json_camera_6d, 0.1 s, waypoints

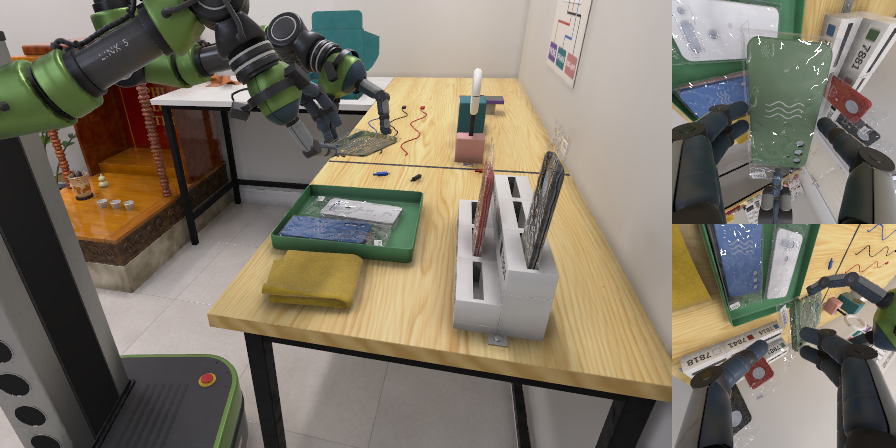R -12 -135 658, 58 36 73, -5 -88 47, 34, tips 0 -26 145, 12 25 146, -12 25 146. L 45 -152 762, 31 95 -7, 82 -30 -49, 76, tips 0 46 145, 12 -47 147, -12 -47 147. Base. Camera 1203, -4 -88 -47
{"right": {"position": [-0.012, -0.135, 0.658], "rotation": [-0.814, 0.307, 0.493, -0.046, -0.880, 0.473], "gripper": 0.034, "thumb": [0.000, -0.026, 0.145], "index": [0.012, 0.025, 0.146], "middle": [-0.012, 0.025, 0.146]}, "left": {"position": [0.045, -0.152, 0.762], "rotation": [0.486, -0.100, 0.868, 0.816, -0.304, -0.491], "gripper": 0.076, "thumb": [0.000, 0.046, 0.145], "index": [0.012, -0.047, 0.147], "middle": [-0.012, -0.047, 0.147]}, "base": [0.000, 0.000, 0.000]}

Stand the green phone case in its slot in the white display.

{"right": {"position": [-0.002, -0.137, 0.674], "rotation": [-0.817, 0.310, 0.486, -0.051, -0.878, 0.475], "gripper": 0.034, "thumb": [0.000, -0.027, 0.145], "index": [0.012, 0.025, 0.146], "middle": [-0.012, 0.024, 0.146]}, "left": {"position": [0.044, -0.152, 0.762], "rotation": [0.489, -0.100, 0.867, 0.815, -0.301, -0.495], "gripper": 0.062, "thumb": [0.000, 0.039, 0.145], "index": [0.012, -0.041, 0.147], "middle": [-0.012, -0.040, 0.147]}, "base": [0.000, 0.000, 0.000]}
